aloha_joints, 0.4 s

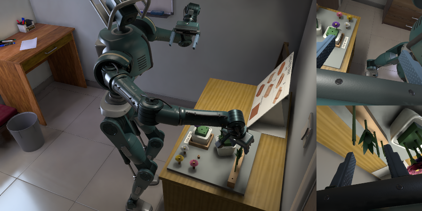R joints 92 50 -103 63 111 -66 -45, 599 -349 165, 20 28 -94, -81 59 1, 50. L joints 56 36 -21 126 -65 88 -14, 306 66 408, -16 -83 -54, -98 18 1, 110. Torso joints 451. Base. Camera 480 -1176 1026, -20 76 -62, 98 20 -6
[0.981, 0.634, -0.364, 2.208, -1.137, 1.542, -0.253, 1.00, 1.602, 0.871, -1.793, 1.107, 1.933, -1.150, -0.793, 0.45, 0.451, 0.000, 0.000, 0.000]

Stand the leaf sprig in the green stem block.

[0.980, 0.634, -0.363, 2.207, -1.137, 1.542, -0.253, 1.00, 1.538, 0.861, -1.786, 1.095, 1.919, -1.093, -0.807, 0.40, 0.451, 0.000, 0.000, 0.000]
